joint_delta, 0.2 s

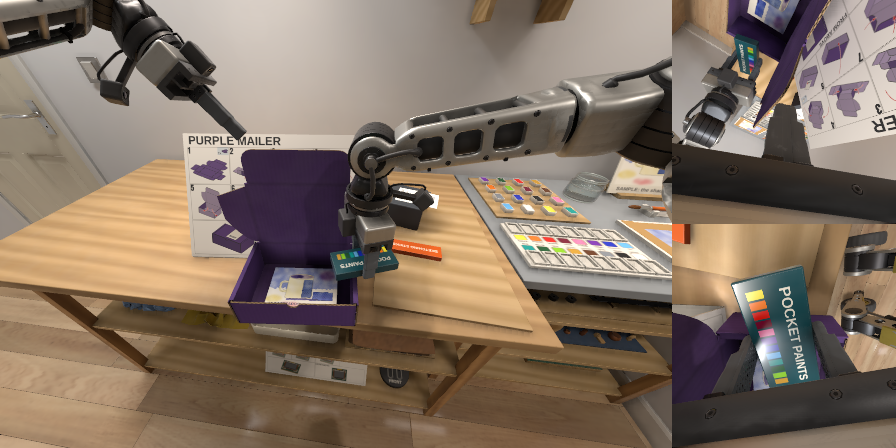R joints 111 31 -111 107 -75 76 -25, 412 -104 109, 0 -1 -100, -100 -10 0, 56. L joints 116 25 -103 52 -34 90 -53, 537 98 316, -11 -61 -79, 98 4 -17, 0. Torso joints 380. Base. Head -8 38. Camera 126 -12 425, 78 -11 -62, -14 -99 0

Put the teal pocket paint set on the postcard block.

R492422508450516488603497 B500500500 E501500
